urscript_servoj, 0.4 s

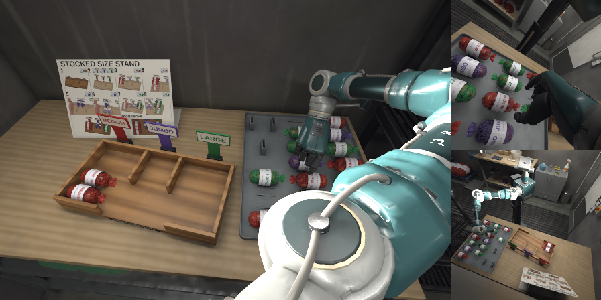R joints 72 116 -101 88 122 -91 -144, 129 -560 951, 1 -2 -100, -30 95 -3, 40, tips 15 9 125, 15 84 126, 6 44 74, -10 40 66, -21 39 60. Torso joints 754. Base. Head -55 48. Camera 95 -72 1474, 38 -54 -75, -82 -57 0
servoj([1.2558, 2.0203, -1.7562, 1.5331, 2.1361, -1.5935, -2.5060])
rq_move(148)
set_thumb([0.015, 0.009, 0.125])
set_index([0.015, 0.084, 0.126])
set_middle([0.006, 0.044, 0.074])
set_ring([-0.010, 0.040, 0.066])
set_little([-0.021, 0.039, 0.060])
set_torso([0.754])
set_base([0.000, 0.000, 0.0000])
set_head([-0.9597, 0.8376])

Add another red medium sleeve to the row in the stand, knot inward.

servoj([1.2295, 1.9485, -1.8577, 1.4524, 2.0616, -1.5872, -2.7492])
rq_move(149)
set_index([0.015, 0.085, 0.126])
set_middle([0.006, 0.044, 0.073])
set_ring([-0.010, 0.041, 0.065])
set_little([-0.021, 0.039, 0.059])
set_head([-0.9582, 0.8372])
